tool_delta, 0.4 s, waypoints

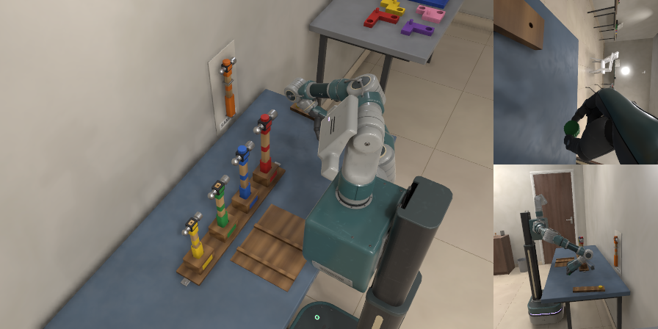R 247 1238 1213, 4 74 -67, 100 1 7, 10, tips 15 29 124, 16 65 125, 7 44 64, -10 41 57, -21 41 52. Base. Camera 1304, -3 74 67, 100 4 0

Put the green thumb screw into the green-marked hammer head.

R409457474524525532490t501511497i502488496m500500499r499500500l500501499 B500500500
